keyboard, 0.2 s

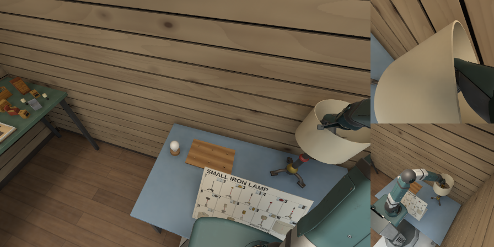R 583 590 416, 24 95 -18, 29 11 95, 60, tips 15 10 125, 23 85 126, 7 84 125. Base. Camera 1692, 0 78 63, 100 0 0

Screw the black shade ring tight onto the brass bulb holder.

> d1 f1 s2 i2 l2 z4 thumb 0 -7 0 index 0 4 0 middle 0 4 0
